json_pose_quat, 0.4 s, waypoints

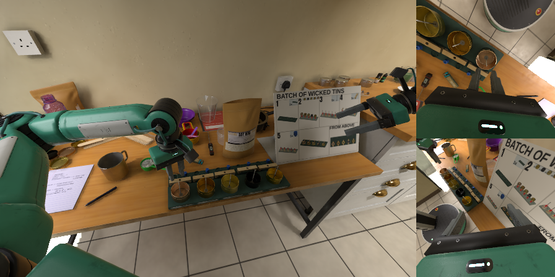R 697 -264 233, 3 77 -64, 100 -4 0, 100. L 418 223 116, 0 0 -100, -78 62 0, 24. Base. Head 18 38. Camera 137 26 516, 75 24 -62, 31 -95 0
{"right": {"position": [0.697, -0.264, 0.233], "rotation": [0.295, -0.654, -0.626, -0.305], "gripper": 0.100}, "left": {"position": [0.418, 0.223, 0.116], "rotation": [0.000, 0.435, -0.900, 0.000], "gripper": 0.024}, "base": [0.000, 0.000, 0.000], "head": [0.313, 0.662]}

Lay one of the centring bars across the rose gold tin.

{"left": {"position": [0.428, 0.235, 0.117], "rotation": [0.002, 0.621, -0.784, -0.001]}, "head": [0.311, 0.663]}
